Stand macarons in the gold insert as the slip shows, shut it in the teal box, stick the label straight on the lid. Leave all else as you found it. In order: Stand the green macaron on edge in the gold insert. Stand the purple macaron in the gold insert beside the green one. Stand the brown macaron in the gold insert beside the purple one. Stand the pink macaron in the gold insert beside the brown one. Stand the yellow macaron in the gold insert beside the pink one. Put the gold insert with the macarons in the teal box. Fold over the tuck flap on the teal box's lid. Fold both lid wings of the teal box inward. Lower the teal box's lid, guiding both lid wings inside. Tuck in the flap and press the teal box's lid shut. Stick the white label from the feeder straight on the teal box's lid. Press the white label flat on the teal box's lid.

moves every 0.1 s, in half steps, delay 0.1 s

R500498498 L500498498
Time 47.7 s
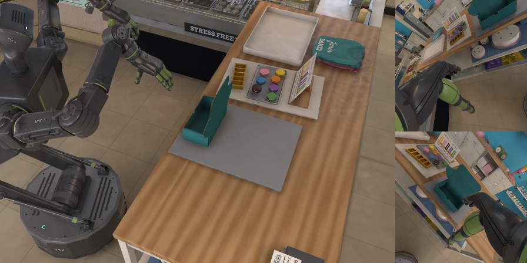C548 R463720502499600499600501492096t515488623i521606624m504606625r487607622l472604602e417697435 L422734593499600500400499509096t515512623i521394624m504394625r487393622l472396602e338708636

Lm500502500
Li498500500m500519499r500511501l500502501
Li496500500m500544485r500542494l502524507
Li495500500m501555462r502563467l506554496
Lm502540457r503550448l507560468
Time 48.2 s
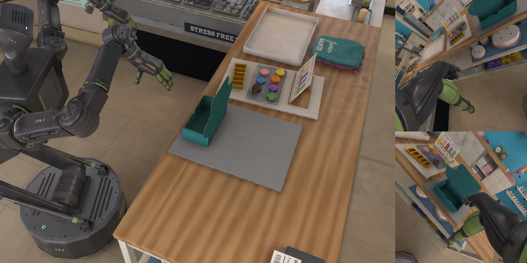C548 R463720502499600499600501492096t515488623i521606624m504606625r487607622l472604602e417697435 L422734593499600500400499509085t515512623i518395624m504429617r487424620l473412608e338708636

Li498500500m502517470l505537455
Ll501511465
Lm500501494l500500486
Lm500500495r500499495l500499494
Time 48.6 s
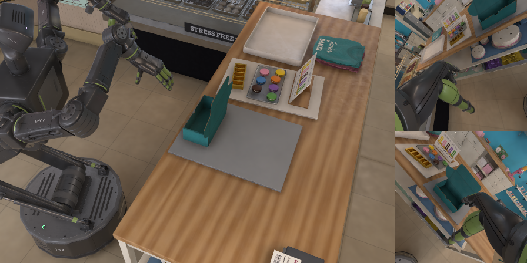C548 R463720502499600499600501492096t515488623i521606624m504606625r487607622l472604602e417697435 L422734593499600500400499509072t515512623i515395624m506457579r490461571l478462564e338708636

Rm500498500
Ri498500500m500481499r500489501l500498501 Lr500500498
Ri496500500m500456485r500458494l502476507 Lr500500499
Ri495500500m502445462r502437467l506446496
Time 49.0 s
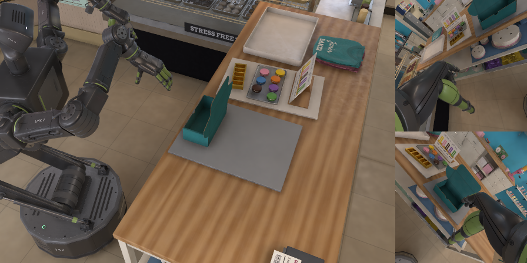C548 R463720502499600499600501492096t515488623i520606624m504593625r487599622l472602603e417697435 L422734593499600500400499509072t515512623i515394624m506457574r490460567l479461560e338708636

Rm502460457r503450448l507440468
Ri498500500m502483470l505463455
Rl501489465
Rm500499494l500500486
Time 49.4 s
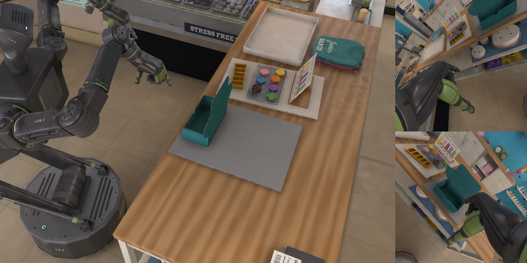C548 R463720502499600499600501492071t515488623i516605624m506544580r490539572l479538570e417697435 L422734593499600500400499509072t515512623i515394624m506457574r490460566l479461560e338708636

Rm500500495r500501495l500501494
hold
R500500498504500500500r500500498
R500500498508502499500r500500499
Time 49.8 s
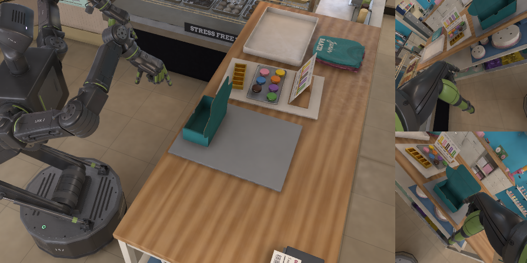C548 R463720502499600499600501492072t515488623i515606624m506543574r490540567l479539560e417697435 L422734593499600500400499509072t515512623i515394624m506457574r490460566l479461560e338708636

R500502498514504501500e495498486
R500502500518506501500
R500502500524508500500e492500474
R500502500530508502500e488496467
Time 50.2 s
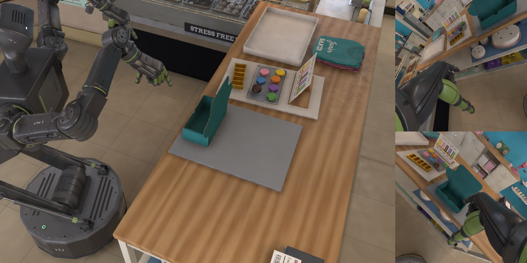C548 R463721503499600508599502489072t515488623i515606624m506543574r490540566l479539560e416697432 L422734593499600500400499509072t515512623i515394624m506457574r490460566l479461560e338708636

R498500498536510505500e483496459
R496500500541512507500e483500457
R494498500545514509500e481504453
R490496499551518512500e476506448
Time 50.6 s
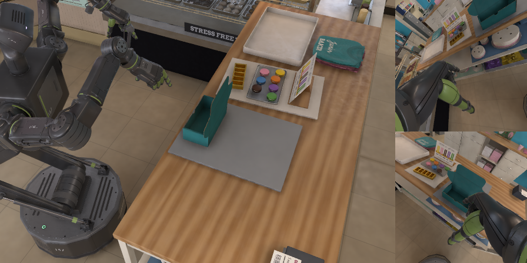C548 R463721505497593537598510482072t515488623i515606624m506543574r490540566l479539560e413697423 L422733593499600500400499509072t515512623i515394624m506457574r490460566l479461560e338708636

R486490497557520516500e470508442
R484486495564522522500e466508440
R481480491568526527500e462510439
R479472487573526533500e458512439
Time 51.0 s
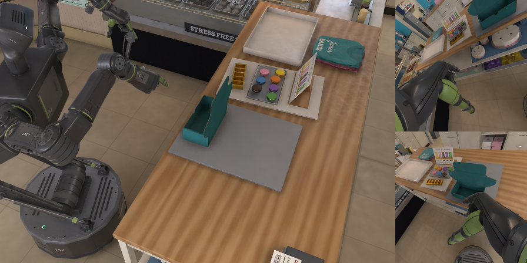C548 R460718506495567574591533476072t515488623i515606624m506543574r490540566l479539560e407698411 L422733593499600500400499509072t515512623i515394624m506457574r490460566l479461560e338708636

R475464486579528539500e451516437
R473452480586530548500e447518438
R472440476592528556500e446518442
R474428468599528563500e446518450
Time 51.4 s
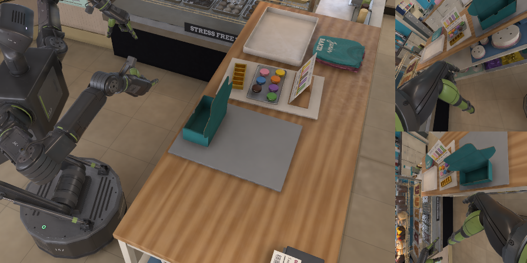C548 R455707504503512599569572490072t515488623i515606624m506543574r490540566l479539560e397701398 L422733593499600500400499509072t515512623i515394624m506457574r490460566l479461560e338708636

R479418461603526573500e447520454
R487414455602520577500e453516463
R496418448598516575500e460514471
R504426444593514574500e466514476
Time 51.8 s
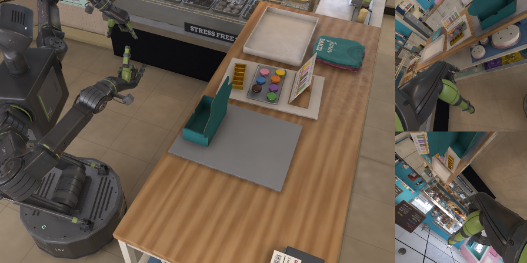C548 R452690496529456585530588536072t515488623i515606624m506543574r490540566l479539560e385705388 L421733593499600500400499509072t515512623i515394624m506457574r490460566l479461560e338708636

R510438439591512574500e469512480
R513448435589510574500
R519462430587508572500
R521478428587508572500
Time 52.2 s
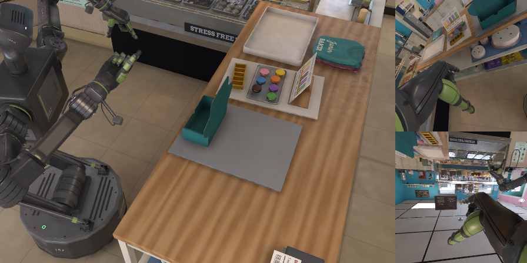C548 R456674480573441535492544589072t515488623i515606624m506543574r490540566l479539560e378706383 L421733593499600500400499509072t515512623i515394624m506457574r490460566l479461560e338708636

R523494426585508572500
R521510426583508570500
R519524428583510570500e477516488
R513536435581512568500
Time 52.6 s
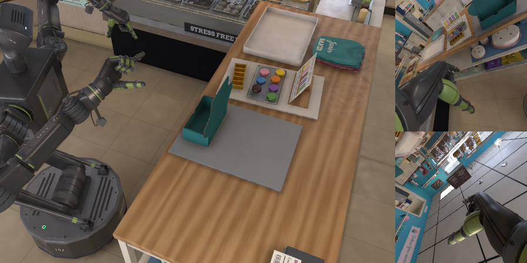C548 R462676463597477502493478597072t515488623i515606624m506543574r490540566l479539560e372708380 L421733593499600500400499509072t515512623i515394624m506457574r490460566l479461560e338708636

R508548441577512567500
R500554448573512563500
R495558456568514561500
R489562463564514560500
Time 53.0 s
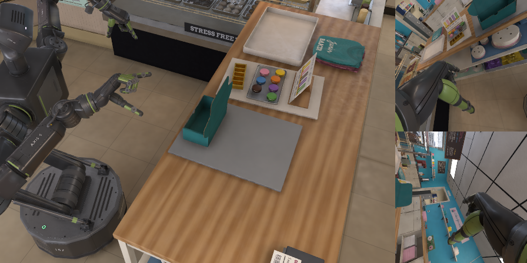C548 R462688450595529494525433570072t515488623i515606624m506543574r490540566l479539560e367711378 L421733593499600500400499509072t515512623i515394624m506457574r490460566l479461560e337708636

R482564471560514556500e475504494
R478564475556516554500
R473560482550516551500
R471558488543514547500
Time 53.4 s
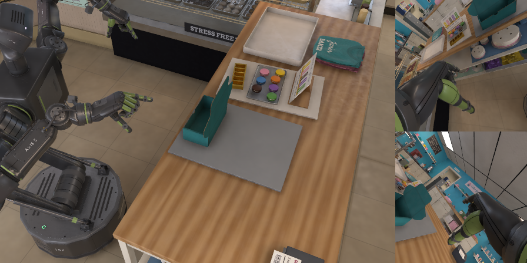C548 R457703445575566505561428533072t515488623i515606624m506543574r490540566l479539560e362713376 L421733593499600500400499509072t515512623i515394624m506457574r490460566l479461560e338708636

R469554492539514543500
R470548494535512540500
R470540498528510534500
R472534500524510530500
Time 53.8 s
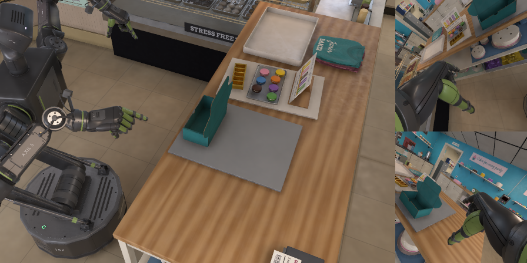C548 R449715444552583520583445507072t515488623i515606624m506543574r490540566l479539560e359715375 L421733593499600500400499509072t515512623i515394624m506457574r490460566l479461560e338708636

R476528500520510527500
R480524499516508523500
R486516501511504517500
R490512501509504511500
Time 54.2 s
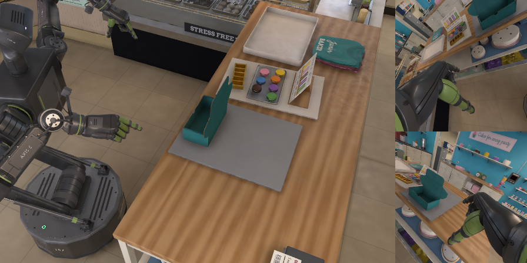C548 R444721444539587528592460495072t515488623i515606624m506543574r490540566l479539560e357717375 L421733593499600500400499509072t515512623i515394624m506457574r490460566l479461560e338708636

R494506498504502506500
hold
R502500500
hold
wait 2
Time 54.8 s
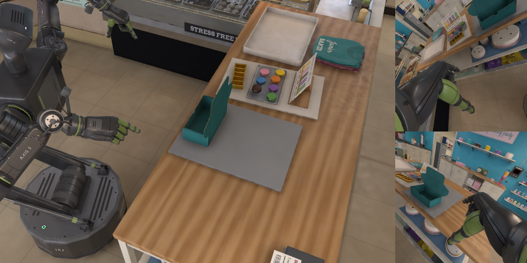C548 R442723444535588531594465493072t515488623i515606624m506543574r490540566l479539560e357717375 L421733593499600500400499509072t515512623i515394624m506457574r490460566l479461560e338708636

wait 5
L506498502500502498500
L516498505500504496500e511514507
L526498506500504496500e523520512
R504500500 L539500509500506494500e535526514
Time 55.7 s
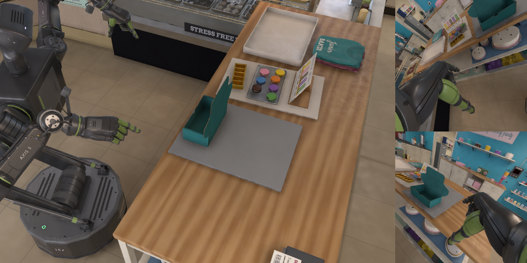C548 R442723444535588531594465493072t515488623i515606624m506543574r490540566l479539560e357717375 L423733593501600500401501511072t515512623i515394624m506457574r490460566l479461560e338709637

L549500513499510492500e539536517
L559502512499512490500e551542516
L567504509501512488500e561546514
L577508507503514488500e571550511
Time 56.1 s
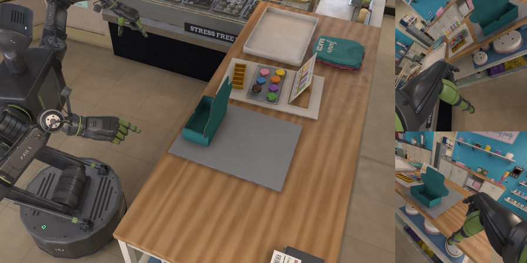C548 R442723444535588531594465493072t515488623i515606624m506543574r490540566l479539560e357717375 L433733596507600499402507517072t515512623i515394624m506457574r490460566l479461560e348716640

L584510502505516488500e581546504
L594514493507516487500e590544498
L599516483511518487500e597544489
Re498498500 L600516473515518489500e601536481
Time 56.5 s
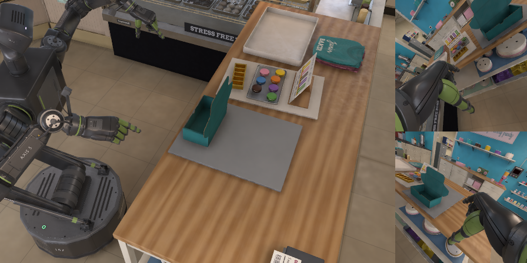C548 R442723444535588531594465493072t515488623i515606624m506543574r490540566l479539560e357717375 L454736596517599501406515530072t515512623i515394624m506457574r490460566l479461560e366726641

L602516463517520489500e602528471
L603512451521520488500e604518463
L598512441525520488500
L591506431527520488500
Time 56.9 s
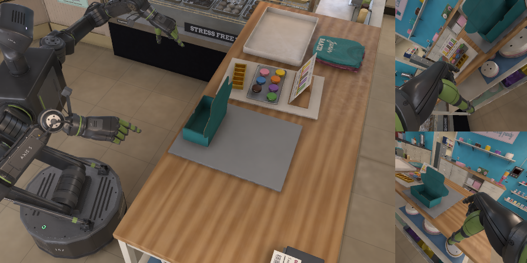C548 R442723444535588531594465493072t515488623i515606624m506543574r490540566l479539560e357717375 L476740588525596512413517546072t515512623i515394624m506457574r490460566l479461560e388733635

L583504426529520488500e588502442
L577498424531520488500e578492440
L567492425531518486500e572488437
L557490426531516486500e562486439
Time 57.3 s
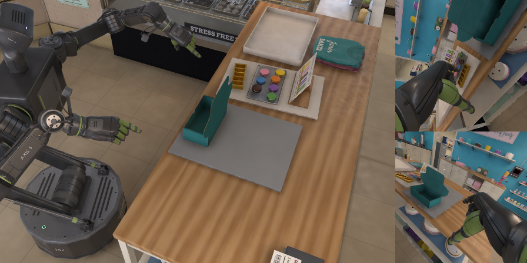C548 R443723444535588531594466493072t515488623i515606624m506543574r490540566l479539560e357717375 L495740573535589528422511562072t515512623i515394624m506457574r490460566l479461560e408733622

L545486433529514488500
L536484439525512488500
L529482450521510490500
L521488460518508493500
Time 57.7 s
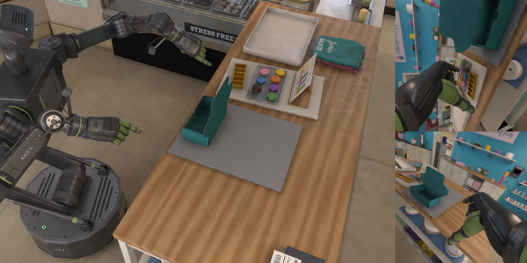C548 R443723444535588531594466493072t515488623i515606624m506543574r490540566l479539560e357717375 L505737559546579541430504571072t515512623i515394624m506457574r490460566l479461560e420730609

L514490471514506493500
L505492484508504495500
L500494494
hold
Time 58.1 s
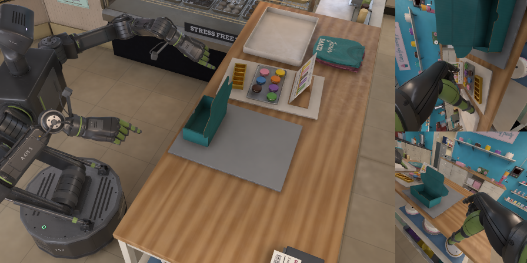C548 R443723444535588531594466493072t515488623i515606624m506543574r490540566l479539560e357717375 L508735554550573546433500574072t515512623i515394624m506457574r490460566l479461560e424728602

hold
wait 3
L496496502
hold
hold
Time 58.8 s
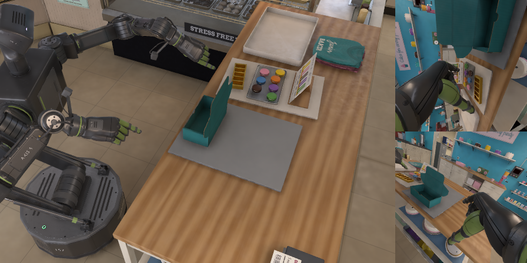C548 R443723444535588531594466493072t515488623i515606624m506543574r490540566l479539560e357717375 L508735554550573546433500574072t515512623i515394624m506457574r490460566l479461560e424728602

hold
B501502499
B503508494
L498498504 B508519487
B513531479
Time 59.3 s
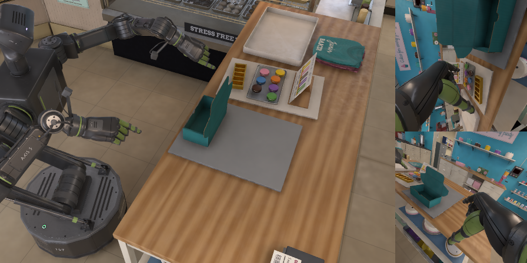C548 R443723444535588531594465492072t515488623i515606624m506543574r490540566l479539560e357717376 L509735553550573546433500574072t515512623i515394624m506457574r490460566l479461560e426728603

B517541473
B520549467
B523555463
B525558460
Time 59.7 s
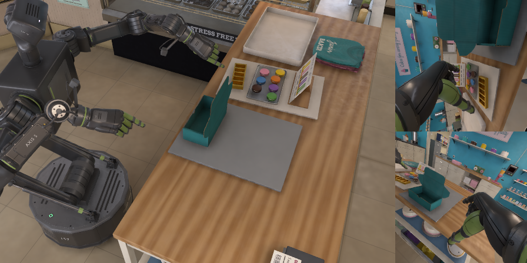C548 R445723451537588529593465486072t515488623i515606624m506543574r490540566l479539560e355717391 L518735556553573542438500578072t515512623i515394624m506457574r490460566l479461560e441728613

B526559459
B526559459
B524556462
B522550466
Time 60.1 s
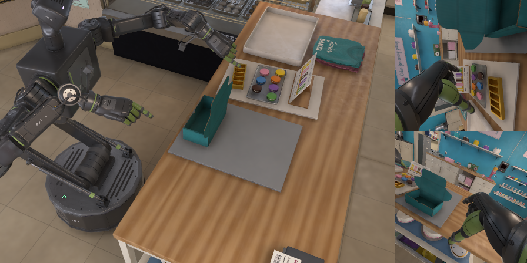C548 R451723463540588524590465475072t515488623i515606624m506543574r490540566l479539560e354717415 L536735558558573536448500585072t515512623i515394624m506457574r490460566l479461560e467728623

B518543471
B514535476
B509523483
B505512491
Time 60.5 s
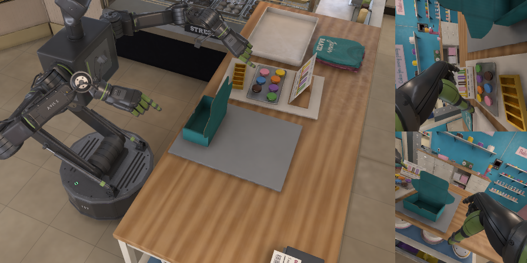C548 R458723473542588520587466466072t515488623i515606624m506543574r490540566l479539560e355717432 L553735559561574529457500590072t515512623i515394624m506457574r490460566l479461560e487728630

hold
hold
hold
hold
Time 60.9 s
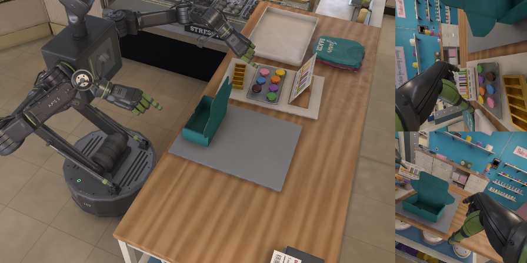C548 R459723474543588519587466464072t515488623i515606624m506543574r490540566l479539560e355717435 L555735558562573528459500591072t515512623i515394624m506457574r490460566l479461560e490728631

hold
hold
hold
hold
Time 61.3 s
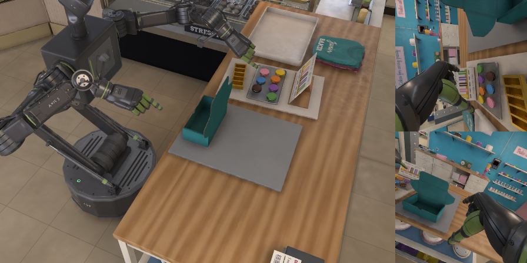C548 R459723474543588519587466464072t515488623i515606624m506543574r490540566l479539560e356717435 L555735558562573528459500591072t515512623i515394624m506457574r490460566l479461560e490728631

L514514493t500489501i500511501
L531532482
L546550471500502500500t500486501i500514501
L556560464500504498500t500488500i500513500
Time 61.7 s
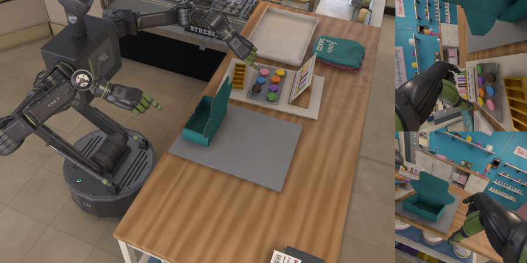C548 R458723474543588519587465464072t515488623i515606624m506543574r490540566l479539560e356717435 L557737557562573528459500591062t515506624i515402625m506457574r490460566l479461560e491729628

L561566462t500487500i500512500
L561566462500504498500t500494500i500506500
L560564464t501478498i501521498m500500498r500500498l500500498
L558562466t500496500i500506500m500499500r500500499l501500500
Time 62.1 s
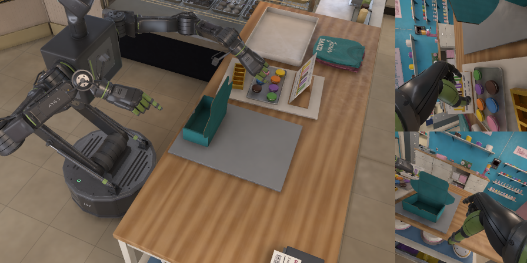C548 R459723474543588519587466464072t515488623i515606624m506543574r490540566l479539560e356717435 L571752548562573527461500592038t515490624i515418625m506457574r490460566l479461560e492734618

L542546473500502498500t501480497i501519497m500500498r500500498l501500498
L525528484t499508501i499490501m500500501r500500501l500500501
L512512493
L506504498498502500500
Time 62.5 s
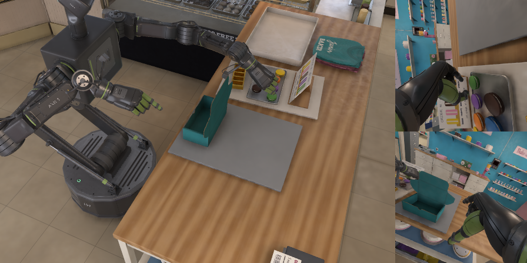C548 R459723474543588519587466464072t515488623i515606624m506543574r490540566l479539560e356717435 L581763542563573527462499592016t516475624i516432624m506456573r490460565l479461558e492737606

Lt500505500
hold
hold
hold
L498510502
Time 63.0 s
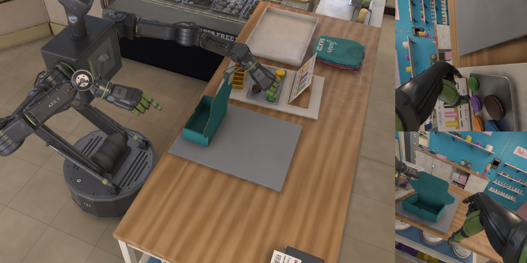C548 R459723474543588519587465464072t515488623i515606624m506543574r490540566l479539560e356717435 L582764541563573525463500593034t515487625i515420626m506456574r490460566l478461560e492737605

L498520502
L498526502
L498524500
L498522500
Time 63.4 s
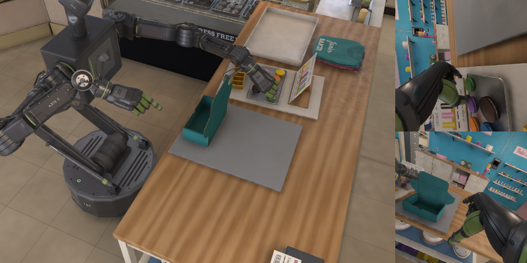C548 R459723474543588519587466464072t515488623i515606624m506543574r490540566l479539560e356717435 L582767541563573525463500593034t515487625i515420626m506456574r490460566l478461560e491739605

L498518500
L500510502
hold
L498498502
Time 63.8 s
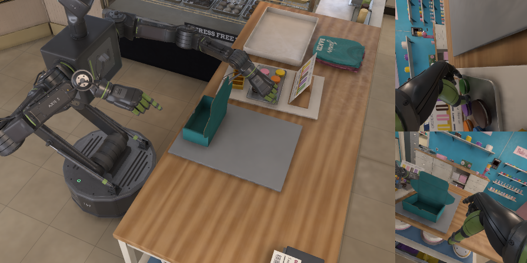C548 R459723474543588519587466464072t515488623i515606624m506543574r490540566l479539560e356717435 L582772541563573525463500593034t515487625i515420626m506456574r490460566l478461560e491742605

Lt500493500i500505500
hold
Li500505500
Lt500495500i500506500
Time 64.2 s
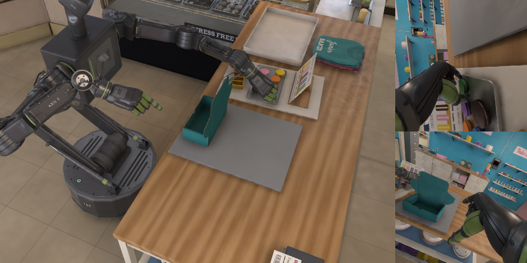C548 R459723474543588519587466464072t515488623i515606624m506543574r490540566l479539560e356717435 L581772541563573525463500593027t515482625i515424626m506456574r490460566l478461560e491742605

Lt500496500i500506500
Lt500500499i500502500
Lt501496499i501505499m500500499r500500499l501500499
Lm500500497r500500497l501500497
Lt500494499i500505499
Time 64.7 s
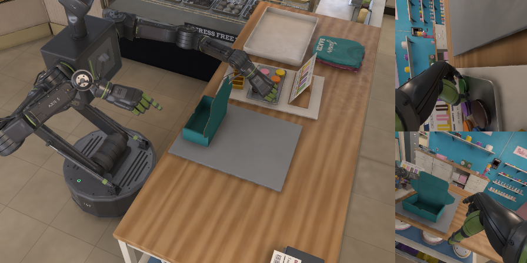C548 R459723474543588519587466464072t515488623i515606624m506543574r490540566l479539560e356717435 L581772541563573525463500593024t515481624i515427626m506456574r490460566l479461559e491742605

Lm500500497r500500497l500500498
Lm500500497r500499498l500499498
hold
hold
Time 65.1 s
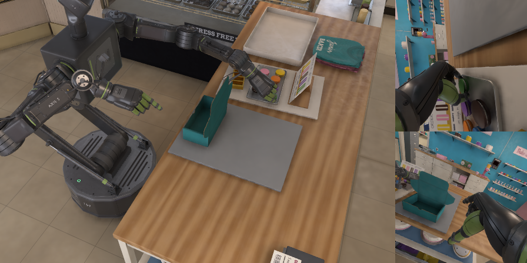C548 R459723474543588519587466464072t515488623i515606624m506543574r490540566l479539560e356717435 L581772541563573525463500593023t515480624i515427625m506456569r490460562l479460556e491742605

L500470502492494507500
L500442504483488515500
L493430515471484522500
L484440527466478528500e504472526
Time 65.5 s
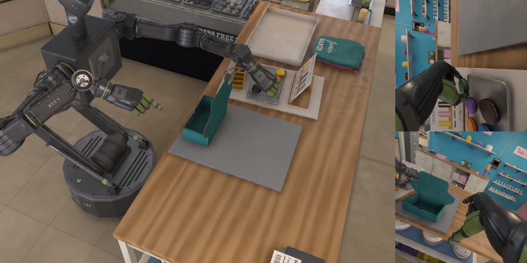C548 R459723474543588519587466464072t515488623i515606624m506543574r490540566l479539560e356717435 L581765541556580522457505590023t515480624i515427625m506456569r490459562l479460555e491738604

Re500500500 L477462540462476531500e505486544
L473482546462476531500
L471490550460476531500
L468502552462476533500
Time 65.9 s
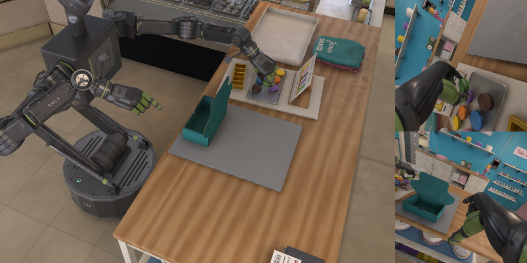C548 R459723474543588519587465464072t515488623i515606624m506543574r490540566l479539560e356717435 L575758549534594506440517578023t515480624i515427625m506456569r490459562l479460555e492736613

L466498553462476533500
L466500553462476531500
L466502553462476531500
L466502553462476533500
